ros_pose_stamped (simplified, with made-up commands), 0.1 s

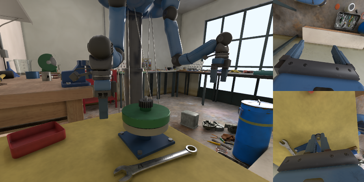R 482 -432 78, 0 -1 -100, -97 23 0, 18. L 493 237 163, 0 0 -100, 0 100 0, 94. Base. Camera 906 -532 248, -86 47 -20, 48 88 1
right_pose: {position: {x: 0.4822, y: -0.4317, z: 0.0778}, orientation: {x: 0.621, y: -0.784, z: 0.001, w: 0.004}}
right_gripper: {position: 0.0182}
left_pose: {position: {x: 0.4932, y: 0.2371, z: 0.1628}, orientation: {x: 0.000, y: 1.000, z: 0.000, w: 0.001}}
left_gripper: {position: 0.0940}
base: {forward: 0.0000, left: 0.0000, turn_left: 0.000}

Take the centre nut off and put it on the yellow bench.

right_pose: {position: {x: 0.4746, y: -0.4401, z: 0.0585}, orientation: {x: 0.557, y: -0.830, z: 0.001, w: 0.004}}
right_gripper: {position: 0.0002}
left_pose: {position: {x: 0.4932, y: 0.2372, z: 0.1627}, orientation: {x: 0.000, y: 1.000, z: 0.000, w: 0.001}}
